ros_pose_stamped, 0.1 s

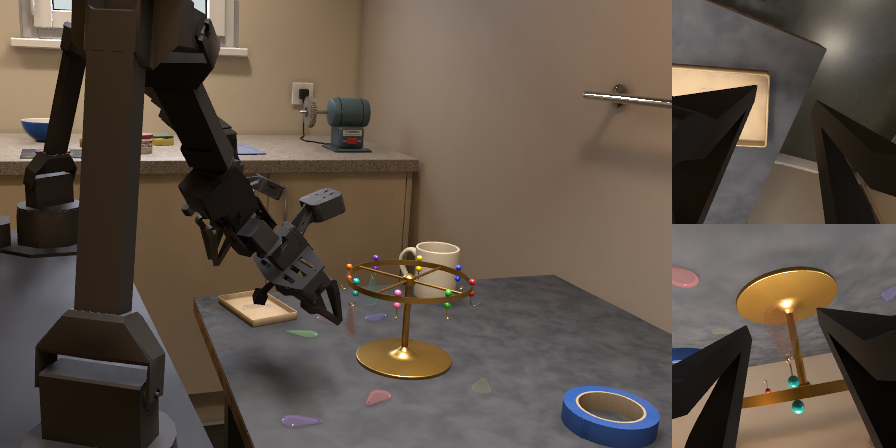R 385 -190 93, 67 7 -74, -11 99 0, 42. L 311 138 83, -2 2 -100, -1 100 2, 35. Camera 11 -1043 436, 39 89 -23, 92 -40 5
right_pose: {position: {x: 0.3848, y: -0.1897, z: 0.0927}, orientation: {x: -0.050, y: 0.930, z: 0.019, w: 0.363}}
right_gripper: {position: 0.0420}
left_pose: {position: {x: 0.3109, y: 0.1378, z: 0.0833}, orientation: {x: 0.003, y: -1.000, z: -0.009, w: 0.011}}
left_gripper: {position: 0.0354}

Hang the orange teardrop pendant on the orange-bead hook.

right_pose: {position: {x: 0.3886, y: -0.1893, z: 0.0908}, orientation: {x: -0.052, y: 0.930, z: 0.020, w: 0.364}}
right_gripper: {position: 0.0360}
left_pose: {position: {x: 0.3110, y: 0.1379, z: 0.0832}, orientation: {x: 0.003, y: -1.000, z: -0.009, w: 0.011}}
